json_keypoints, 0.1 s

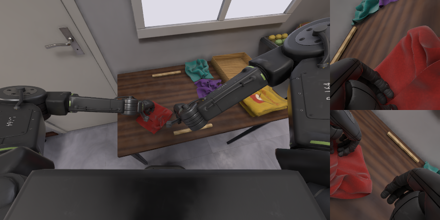R 382 -61 857, 0 -1 -100, 99 17 0, 46, tips 13 10 105, 17 69 105, 3 69 105, -10 69 102, -23 71 92. L 459 87 775, 2 -1 -100, -85 53 -2, 9, tips 13 -29 104, 18 -50 105, 3 -50 105, -10 -51 102, -23 -52 92. Base. Head 0 58. Camera 123 1 1338, 53 0 -85, 0 -100 0
{"right": {"points": [382.1, -60.6, 977.2, 349.5, -66.9, 857.2, 414.9, -55.5, 857.2], "thumb": [12.8, 9.7, 104.5], "index": [17.4, 68.8, 105.3], "middle": [3.2, 68.5, 105.0], "ring": [-10.4, 69.3, 101.9], "little": [-22.8, 71.1, 92.1]}, "left": {"points": [456.9, 88.2, 894.9, 446.6, 95.0, 774.7, 471.0, 79.6, 775.2], "thumb": [12.6, -28.6, 104.2], "index": [17.7, -50.1, 105.1], "middle": [3.4, -50.1, 105.4], "ring": [-10.4, -50.6, 102.1], "little": [-22.7, -52.2, 92.0]}, "base": [0.0, 0.0, 0.000], "head": [0.002, 1.011]}

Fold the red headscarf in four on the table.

{"right": {"points": [382.1, -60.6, 977.1, 349.4, -66.9, 857.1, 415.1, -55.6, 857.1], "thumb": [13.0, 9.2, 104.6], "index": [17.4, 69.3, 105.3], "ring": [-11.0, 68.5, 102.1], "little": [-22.8, 71.2, 92.1]}, "left": {"points": [456.8, 88.4, 893.1, 442.9, 97.5, 772.8, 474.4, 77.5, 773.4], "thumb": [12.6, -21.6, 104.2], "index": [17.7, -56.1, 105.1], "middle": [3.4, -56.1, 105.4], "ring": [-10.4, -56.6, 102.1], "little": [-22.7, -58.2, 92.0]}, "base": [0.1, 0.0, -0.001], "head": [0.003, 1.010]}
